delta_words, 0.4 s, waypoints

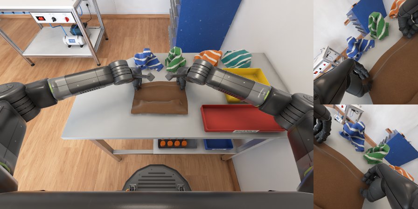R 119 538 452, 0 100 2, -14 -2 99, 17, tips 15 28 124, 21 61 126, 4 61 125, -12 61 121, -27 64 109. L -93 538 449, 1 100 2, -15 2 -99, 18, tips 14 -29 124, 21 -60 126, 4 -64 125, -13 -61 122, -28 -62 109. Base. Head 0 55. Camera 554, 0 85 53, 100 0 0

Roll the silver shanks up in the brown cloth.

R right 1 down 4 near 6 tipaway 0 close 15t500507501i500490500m500491500r500492500l500492500 L left 2 down 3 near 6 tipaway 0 close 12t500494500i500508499m500507500r500508500l500509500 B500500500 E500500
